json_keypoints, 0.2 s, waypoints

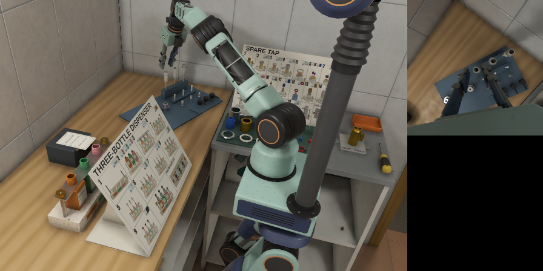R 592 -508 1037, 28 -19 -94, -55 -83 0, 33. Base. Camera -11 902 1722, 23 -79 -57, -95 -32 7
{"arm": {"points": [558.5, -486.0, 1149.7, 606.6, -486.1, 1036.5, 577.0, -530.6, 1036.6]}, "base": [0.0, 0.0, 0.000]}

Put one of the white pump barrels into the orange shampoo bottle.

{"arm": {"points": [557.9, -487.2, 1143.4, 606.6, -488.2, 1030.5, 576.7, -532.6, 1030.7]}}
